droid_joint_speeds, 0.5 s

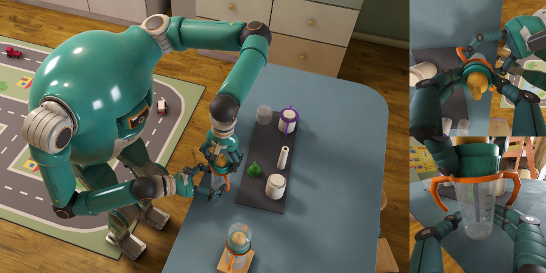R joints 21 11 -16 131 36 -49 66, 454 5 838, 64 73 -22, 75 -66 0, 51, tips 0 -34 145, 12 33 146, -12 33 146. L joints 123 45 -79 101 -78 88 -86, 457 11 926, 0 0 -100, -98 -19 0, 48, tips 0 32 145, 12 -33 146, -12 -33 146. Torso joints 391. Base. Camera 784 -602 1893, -34 54 -77, 84 54 0

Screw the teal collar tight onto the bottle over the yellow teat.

[0.00, 0.00, 0.00, 0.00, 0.00, 0.00, 0.00, 0.72, 0.000, 0.000, 0.000, 0.000, 0.000, 0.000, 0.000, 0.000, 0.000, 0.00, 0.00, 0.00, 0.00, 0.00, 0.00, 0.00, 0.56, 0.000, 0.074, 0.025, 0.000, -0.064, 0.016, 0.000, -0.063, 0.016, 0.000, 0.000, 0.000, 0.000]
